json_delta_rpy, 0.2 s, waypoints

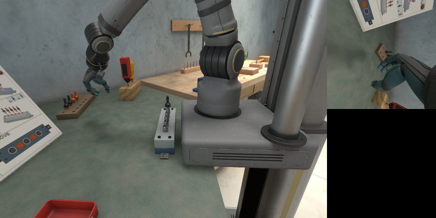R 475 -53 993, -17 -50 -85, 98 -11 -14, 35, tips 12 15 104, 21 63 106, 5 63 106. Base. Camera 179 516 1167, 10 -91 -39, -99 -10 -4

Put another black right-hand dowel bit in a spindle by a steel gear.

{"arm": {"position": {"x": 32.9, "y": -1.6, "z": 10.6}, "rotation": {"roll": 1.0, "pitch": -2.9, "yaw": 8.5}, "thumb": {"thumb_x": 0.1, "thumb_y": -0.2, "thumb_z": 0.0}, "index": {"index_x": -0.1, "index_y": -0.3, "index_z": 0.0}}, "base": {"forward": 0.2, "left": -0.1, "turn_left": 0.0}}
